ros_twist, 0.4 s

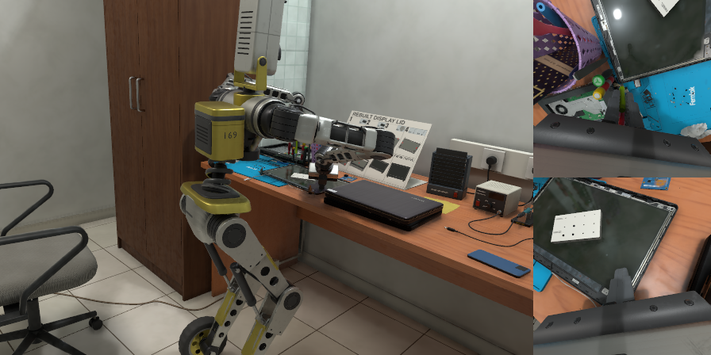R 407 46 772, 37 51 -78, 79 -61 -2, 0. L 495 372 868, 7 2 -100, -95 31 -6, 10. Base. Camera -671 -1324 1320, 49 82 -29, 86 -50 4

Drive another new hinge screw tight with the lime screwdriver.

right_twist: {linear: {x: 0.000, y: 0.000, z: 0.000}, angular: {x: 0.00, y: 0.00, z: 0.00}}
right_gripper: {position: 0.000}
left_twist: {linear: {x: -0.004, y: 0.001, z: -0.003}, angular: {x: 0.14, y: 0.05, z: -2.23}}
left_gripper: {position: 0.000}
cmd_vel: {linear: {x: 0.000, y: 0.000}, angular: {z: 0.000}}
